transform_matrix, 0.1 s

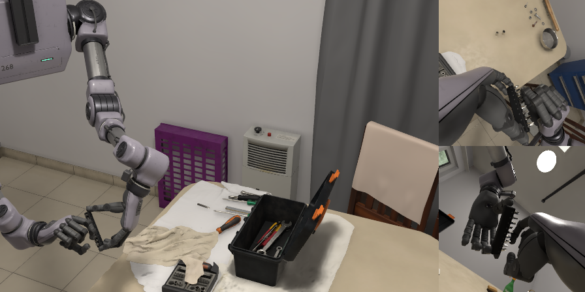R 638 -65 254, 79 48 -39, 31 25 92, 7, tips 15 31 108, 22 63 110, 5 44 74, -11 40 66, -27 37 59. L 605 -32 272, -49 -77 -40, -63 -1 78, 87, tips 12 7 124, 25 -100 124, 5 -90 125, -14 -87 121, -36 -87 109. Base. Camera 1764 -435 1168, -73 49 -48, 56 83 0
right matrix: -0.536 0.310 0.785 0.638 0.843 0.246 0.478 -0.065 -0.045 0.918 -0.394 0.254; gripper: 0.007; thumb: 0.015 0.031 0.108; index: 0.022 0.063 0.110; middle: 0.005 0.044 0.074; ring: -0.011 0.040 0.066; little: -0.027 0.037 0.059
left matrix: 0.603 -0.627 -0.493 0.605 -0.637 -0.006 -0.771 -0.032 0.480 0.779 -0.403 0.272; gripper: 0.087; thumb: 0.012 0.007 0.124; index: 0.025 -0.100 0.124; middle: 0.005 -0.090 0.125; ring: -0.014 -0.087 0.121; little: -0.036 -0.087 0.109
base: 0.000 0.000 0.000

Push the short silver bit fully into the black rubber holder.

right matrix: -0.536 0.306 0.787 0.636 0.843 0.249 0.477 -0.062 -0.050 0.919 -0.392 0.252; index: 0.022 0.061 0.110
left matrix: 0.601 -0.629 -0.492 0.606 -0.636 -0.004 -0.772 -0.033 0.484 0.777 -0.403 0.274; gripper: 0.072; thumb: 0.015 -0.009 0.127; index: 0.024 -0.085 0.126; middle: 0.005 -0.089 0.125; ring: -0.015 -0.088 0.121; little: -0.037 -0.087 0.110
